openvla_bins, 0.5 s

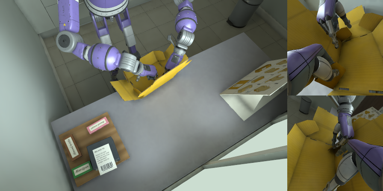R 23 -97 983, -2 42 91, 97 -21 12, 68, tips 15 -12 123, 17 99 126, 6 43 74, -10 40 66. L 134 -127 1041, -12 50 86, 42 -76 50, 0, tips 16 -46 122, 16 -57 126, 6 -45 62, -10 -43 54. Base. Camera 935, 3 -42 -91

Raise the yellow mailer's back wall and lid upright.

68 114 96 140 159 173 189 128 128 128 128 129 128 128 128 128 128 128 128 128 128 128 128 128 128 0 128 128 128 128 128 128 128 128 128 128 128 128 128 128 128
